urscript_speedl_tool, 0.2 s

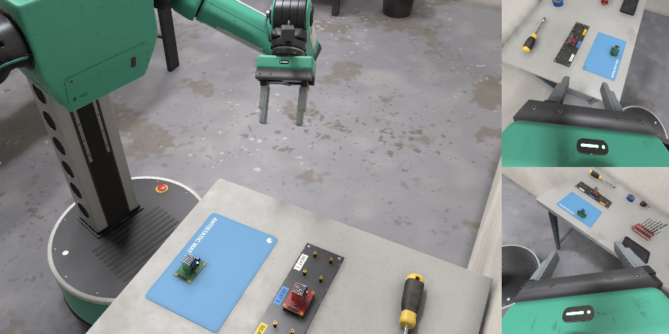R -469 561 611, 77 63 -12, 16 -36 -92, 110. L 39 601 801, -13 69 -71, -96 9 26, 62. Camera 1623, -2 67 74, 100 3 0

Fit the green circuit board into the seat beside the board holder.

speedl(in_tool([-0.002, 0.001, -0.001, 0.00, 0.00, 0.00]), a=5) # right
rq_move(0) # right
speedl(in_tool([0.076, 0.109, 0.194, -0.24, 0.03, 0.13]), a=5) # left
rq_move(111) # left
